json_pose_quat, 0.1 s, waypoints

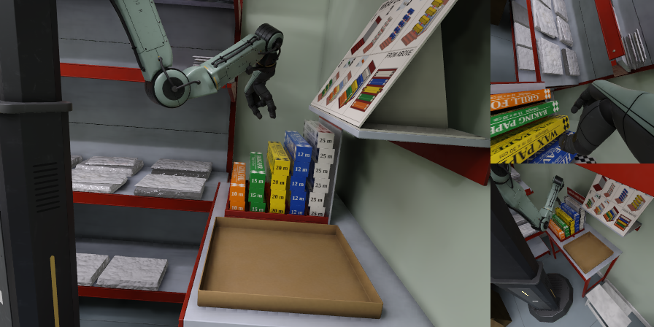R 606 -109 1085, 35 -27 -90, 31 94 -16, 35, tips 20 19 148, 20 93 150, 8 53 89, -13 48 80. Base. Camera -382 -790 1210, 77 59 -25, 62 -78 7
{"arm": {"position": [0.606, -0.109, 1.085], "rotation": [0.195, 0.139, 0.964, -0.112], "gripper": 0.035, "thumb": [0.020, 0.019, 0.148], "index": [0.020, 0.093, 0.150], "middle": [0.008, 0.053, 0.089], "ring": [-0.013, 0.048, 0.080]}, "base": [0.000, 0.000, 0.000]}

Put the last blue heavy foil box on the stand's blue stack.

{"arm": {"position": [0.574, -0.112, 1.122], "rotation": [0.070, 0.312, 0.947, -0.041], "middle": [0.008, 0.052, 0.089]}}
